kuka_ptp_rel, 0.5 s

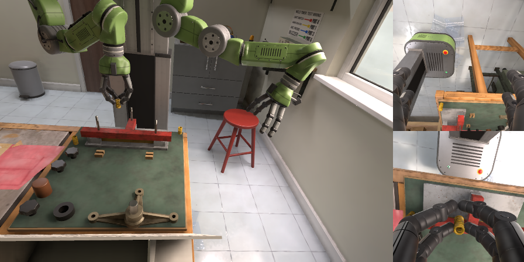R joints -56 -55 60 113 104 165 61, 194 -35 153, 0 -1 -100, -17 99 -1, 0, tips 19 -8 144, 18 7 144, -18 14 146, -18 -13 146. L joints 66 -25 90 32 121 159 -131, 246 475 131, 1 -38 -93, 100 3 0, 126, tips 18 74 147, 18 -74 147, -18 -74 147, -18 74 147. Torso joints 717. Base. Camera 872 153 487, -82 13 -55, 7 99 12

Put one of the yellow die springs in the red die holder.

R: PTP_REL {A1 -8.02, A2 0.10, A3 9.11, A4 -11.01, A5 6.12, A6 -6.90, A7 22.55}
L: PTP_REL {A1 -0.03, A2 0.02, A3 -0.09, A4 0.07, A5 0.04, A6 -0.04, A7 0.07}
